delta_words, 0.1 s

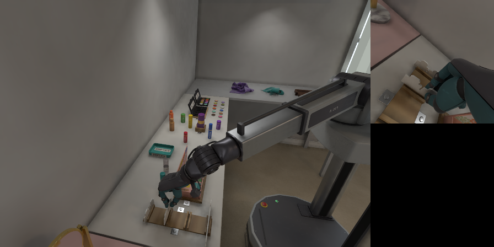R -42 560 474, -1 100 0, -98 -1 21, 0, tips 15 40 122, 23 54 121, 6 54 122, -8 30 72, -17 31 63. Base. Camera 1391, 1 46 89, 100 -2 0

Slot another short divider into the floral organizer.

R up 5t501508497i499496499m500496499r500499496l501500496 B500500500
